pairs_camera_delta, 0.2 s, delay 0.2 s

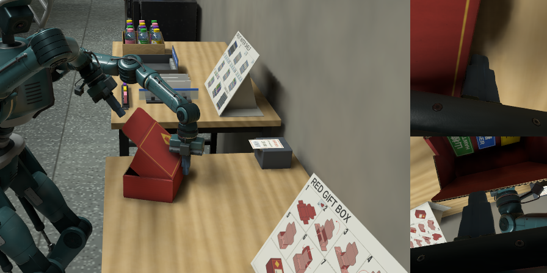R -270 -76 1742, 57 79 23, 17 -38 91, 0. L -65 116 1850, -5 92 40, 99 11 -13, 0. Base. Camera 1682, 4 -91 -41

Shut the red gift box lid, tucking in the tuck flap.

R: position x=+5 y=-10 z=+10 rotation rx=+0.1 ry=+0.0 rz=-0.2 | L: position x=+0 y=+2 z=+2 rotation rx=-0.1 ry=+0.3 rz=-0.5 | base forward=+0 left=+0 turn_left=+0.0
